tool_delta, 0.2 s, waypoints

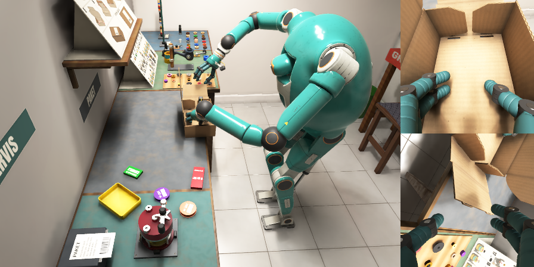R 9 731 1344, -58 77 -29, -55 -62 -55, 70, tips 0 -44 146, 12 43 147, -12 43 147. L -10 815 1101, -13 72 68, 99 12 7, 50, tips 0 34 145, 12 -33 146, -12 -33 147. Base. Camera 838, 0 63 77, 100 0 0

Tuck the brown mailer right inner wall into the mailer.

R489496498510516477501t500500500i500500500m500500500 L495502504500499501504t500505501i500500500m500500500 B500500500
